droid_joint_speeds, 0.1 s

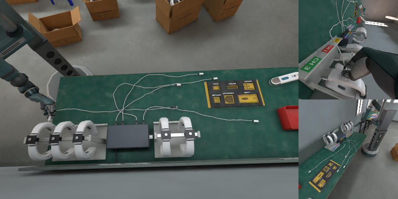R joints -85 50 113 -48 -65, 141 613 176, 60 56 -58, -66 75 5, 2, tips 16 34 124, 16 56 125, 7 45 63. Torso joints 716. Base. Camera -105 1168 989, -22 -25 -94, -67 74 -3

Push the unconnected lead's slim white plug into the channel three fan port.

[0.02, 0.00, -0.03, 0.03, -0.01, 1.00, -0.001, 0.010, -0.008, 0.000, 0.000, 0.000, 0.000, 0.000, 0.000, 0.000, 0.000, 0.000, 0.00]
